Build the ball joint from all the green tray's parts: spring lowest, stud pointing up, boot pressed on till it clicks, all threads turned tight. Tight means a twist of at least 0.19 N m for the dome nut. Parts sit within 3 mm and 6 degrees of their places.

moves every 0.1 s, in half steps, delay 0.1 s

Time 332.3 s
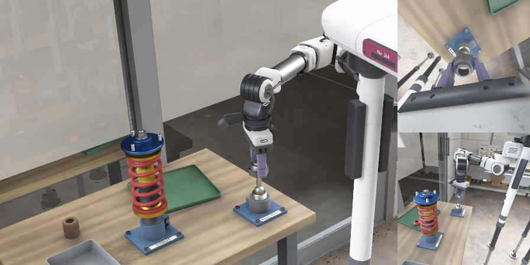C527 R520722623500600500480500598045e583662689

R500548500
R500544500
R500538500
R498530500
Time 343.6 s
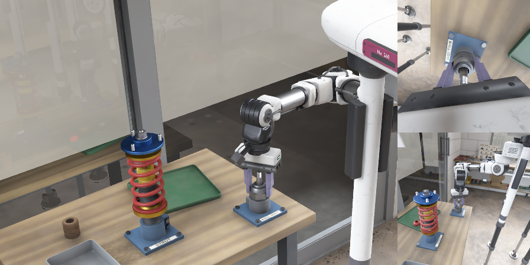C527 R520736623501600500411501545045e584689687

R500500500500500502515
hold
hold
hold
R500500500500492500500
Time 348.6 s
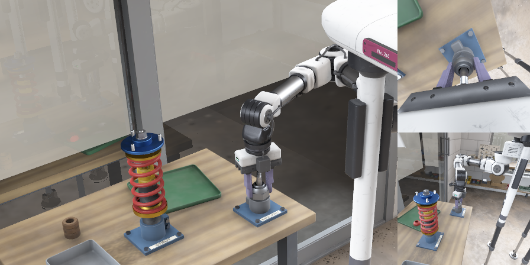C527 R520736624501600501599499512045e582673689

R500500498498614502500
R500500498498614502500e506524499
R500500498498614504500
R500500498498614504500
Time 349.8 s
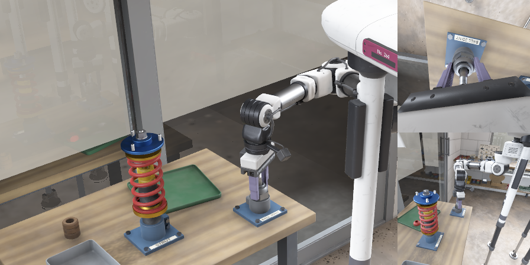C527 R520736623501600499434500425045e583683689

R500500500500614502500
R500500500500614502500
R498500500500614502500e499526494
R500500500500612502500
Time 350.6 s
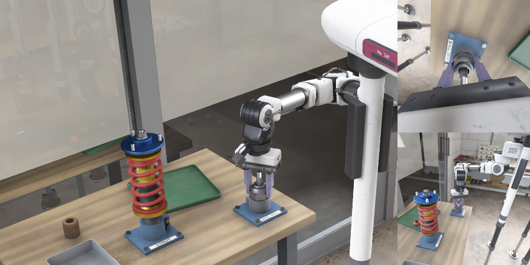C527 R520736623501600499411501545045e584690687

hold
R500500500500500502515
hold
hold
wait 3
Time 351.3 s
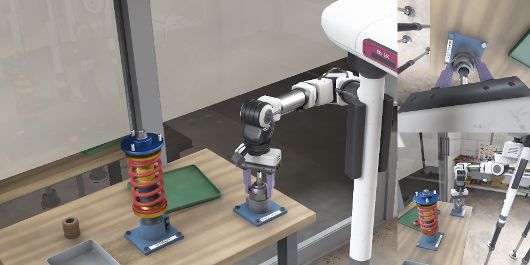C527 R520736623500600500411500545060e584690687

R500500500500492500500
R500500500502456500500
R500500500502414500500
R500500500500392500500e498480502
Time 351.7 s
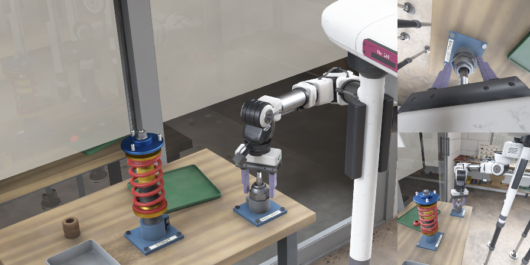C527 R520736623500600500404500526060e584688688

R500500500500388500500
R500500500500386500500
R500498500502386500500e496480502
R498500500502386500500
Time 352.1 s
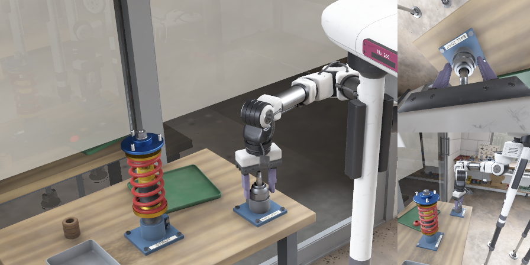C527 R520736623500600500414500449060e584684689

R500500500500388500500
R500500500500388500500e500484502
R500500500500386500500
R500500500500386500500
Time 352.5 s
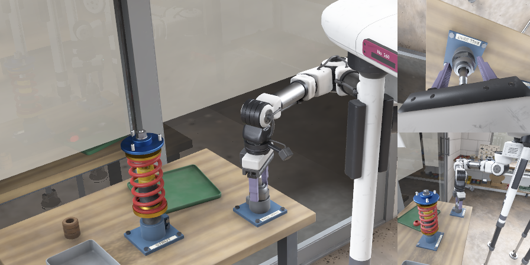C527 R520736623500600500467500406060e583681689

R500500500500388500500
R500500500502388500500e500490502
R500500500502386500500
R500500500500386500500
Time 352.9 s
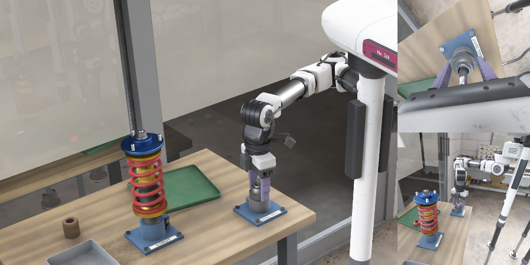C527 R520736623500600500554500416060e583677689

R500500500500386500500
R500500500500388500500e502492502
R500500500500388500500
R500500500500386500500
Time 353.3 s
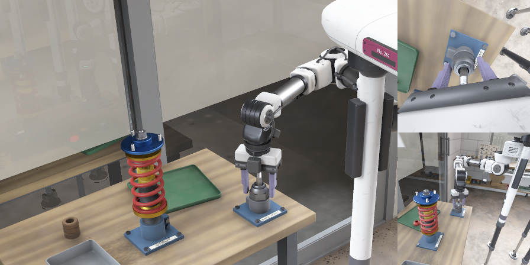C527 R520736623500600500598500481060e583675689

R500500500502386500500e496486500
R500500500502386500500
R500500500500388500500
R500498500500388500500
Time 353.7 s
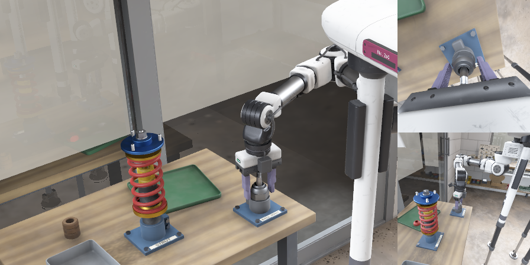C527 R520736623500600500581500558060e583671689

R500500500500388500500e500492500
R500500500502386500500
R500500500502394500500
R500500500500432500500
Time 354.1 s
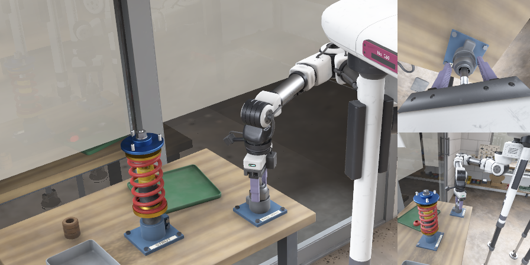C527 R520736623500600500525500597060e583670689

R500500500500472500500
hold
R500500500500500500474
hold
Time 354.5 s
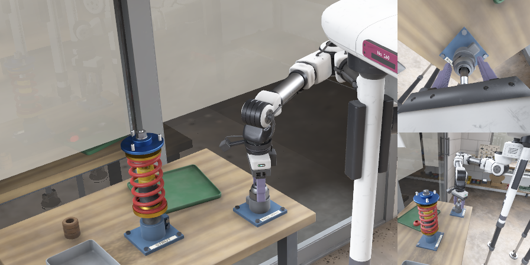C527 R520736623500600500494500600060e582669689

hold
hold
hold
R502500498
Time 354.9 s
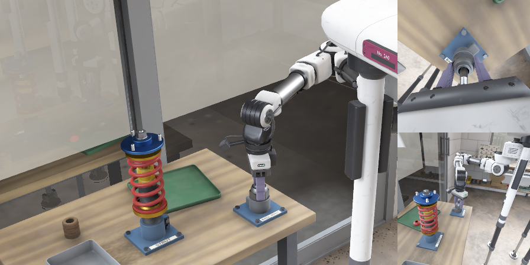C527 R520736624500600500495500600045e583669689

R502500498500508500500
R502500498500544500500e500510502
R502500498500586500500
R502500498498608500500
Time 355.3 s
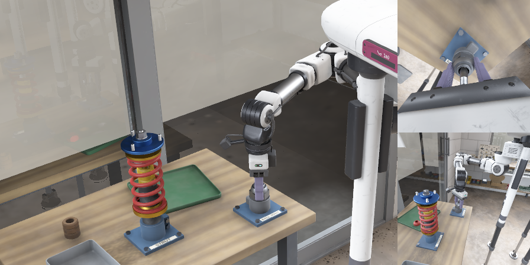C527 R520736624500600500514500599045e583669689

R502500498498614500500
R502500498498614500500e502516500
R500500498498614500500
R500500498498616500500
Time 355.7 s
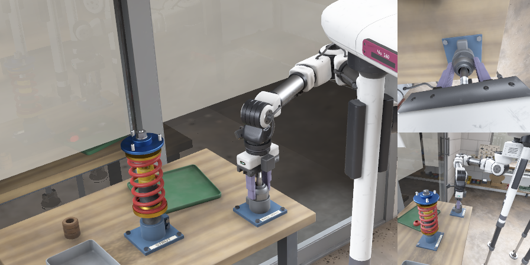C527 R520736624500600501586499551045e582672689

R500500498498616502500
R500500498498614502500e504520500
R500500498498614502500
R500500498498614502500
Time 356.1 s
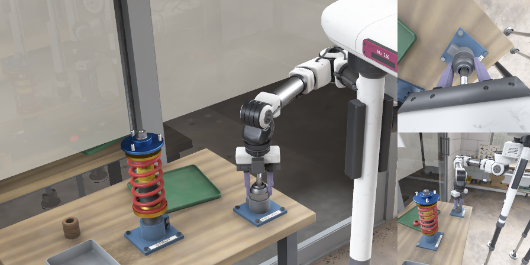C527 R520736624501600501596499472045e582675689

R500500498498614504500
R500500498498614504500
R500500498498614504500e506522497
R498500498498614504500
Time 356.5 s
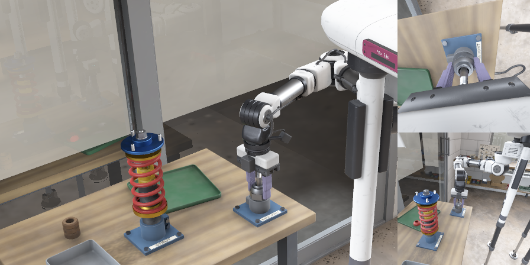C527 R520736624502600500555499417045e583676689

R498500498500616504500
R498500498500616504500
R498500498500614504500
R498500498500612504500e504524498
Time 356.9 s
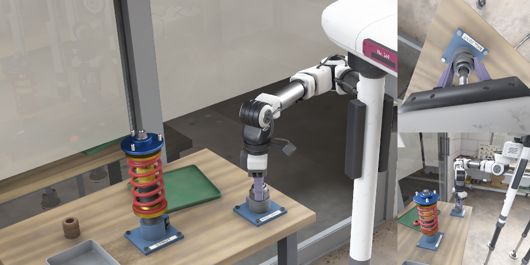C527 R520736623501600499468500405045e583681689

R498500498500612504500
R498500500500614502500
R498500500500614502500
R498500500500614502500e502522496
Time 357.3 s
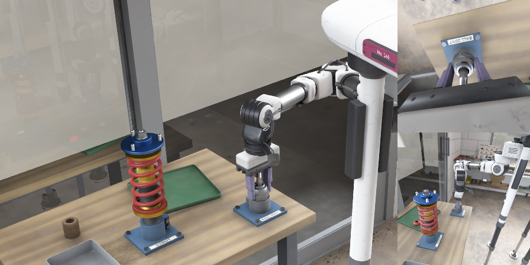C527 R520736623501600499409500458045e584685688

R498500500500614502500
R500500500500614502500
R500500500500606502500
R500500500500568502500e502518496
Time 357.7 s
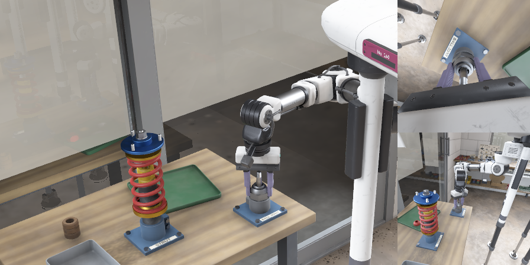C527 R520736623501600499403501526045e584688688

hold
R500500500500504502500
hold
R500500500500500502515
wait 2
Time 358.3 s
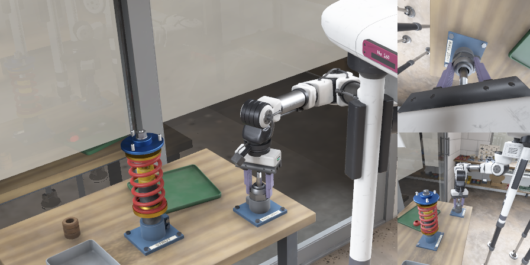C527 R520737623500600500411501545045e584691687

hold
R500500500500494500500
R500500500502458500500
R500500500502420500500
